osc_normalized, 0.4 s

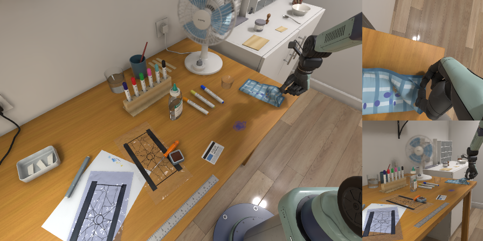R -30 -524 30, 53 19 -82, -77 -28 -57, 0, tips 17 35 106, 20 49 107, 7 45 63, -10 42 56, -22 42 51. Camera 416 82 619, 1 -61 -79, -100 0 -1

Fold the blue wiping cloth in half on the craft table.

[-0.006, 0.002, 0.000, 0.000, 0.000, 0.000, 0.99, 0.000, 0.000, 0.000, 0.000, 0.000, 0.000, 0.000, 0.000, 0.000, 0.000, 0.000, 0.000, 0.000, 0.000, 0.000]
